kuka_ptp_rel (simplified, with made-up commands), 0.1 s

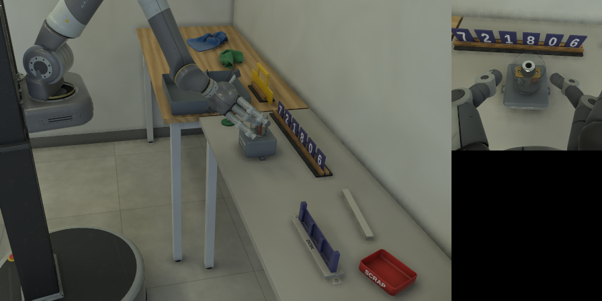R joints 28 30 5 127 152 37 -94, 665 -201 140, 81 -14 -58, -17 -99 0, 79, tips 0 -53 176, 30 125 157, 0 50 178, -30 125 157. Torso joints 745. Base. Camera -16 -1429 829, 37 78 -51, 91 -41 4

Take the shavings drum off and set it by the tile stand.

PTP_REL {A1 -0.26, A2 1.30, A3 -0.19, A4 -1.28, A5 0.04, A6 0.02, A7 0.00}
GRIP(79.7)
